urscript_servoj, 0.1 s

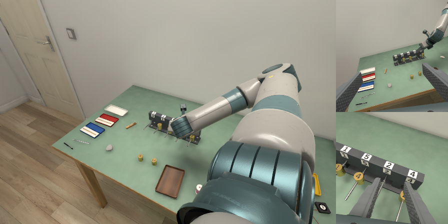R joints -18 87 -21 128 20 -85 -55, 391 -653 129, 28 -66 -70, -93 -38 -1, 50. L joints 56 25 -32 95 103 -72 139, 640 -7 437, 0 -95 -30, -100 2 -4, 128. Torso joints 806. Camera 103 -73 744, 44 -65 -62, -83 -56 0
servoj([-0.3056, 1.5168, -0.3591, 2.2275, 0.3539, -1.4878, -0.9647]) # right
rq_move(156) # right
servoj([0.9703, 0.4292, -0.5532, 1.6654, 1.8036, -1.2609, 2.4294]) # left
rq_move(0) # left
set_torso([0.806])

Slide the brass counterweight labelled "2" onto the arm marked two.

servoj([-0.4125, 1.6167, -0.4388, 2.2208, 0.3047, -1.3685, -0.7893]) # right
servoj([0.9716, 0.4284, -0.5543, 1.6652, 1.8023, -1.2609, 2.4308]) # left
